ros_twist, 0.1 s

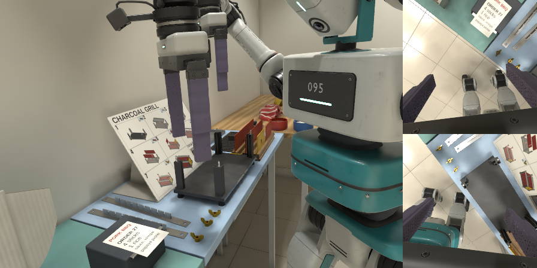R 326 -182 1200, 0 0 -100, 0 -100 0, 128. L 473 76 1141, 0 0 -100, 0 -100 0, 128. Base. Camera 584 495 1279, -29 -91 -29, -94 33 -8

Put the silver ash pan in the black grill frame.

right_twist: {linear: {x: 0.000, y: 0.000, z: 0.000}, angular: {x: 0.00, y: 0.00, z: 0.00}}
right_gripper: {position: 0.128}
left_twist: {linear: {x: 0.000, y: 0.000, z: 0.000}, angular: {x: 0.00, y: 0.00, z: 0.00}}
left_gripper: {position: 0.128}
cmd_vel: {linear: {x: 0.004, y: 0.000}, angular: {z: -0.52}}
